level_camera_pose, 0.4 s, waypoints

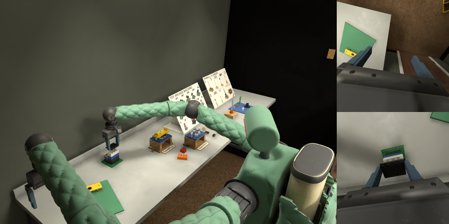R -317 886 1395, 1 100 0, -58 0 -81, 63. L -410 693 754, 0 100 0, -64 0 -77, 110. Base. Camera 1009, 1 43 90, 100 -2 0
R421721599501600500442500419063 L397673438500600500436500423110 B500500500

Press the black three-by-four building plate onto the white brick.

R420722599500600500442500419049 L398673439
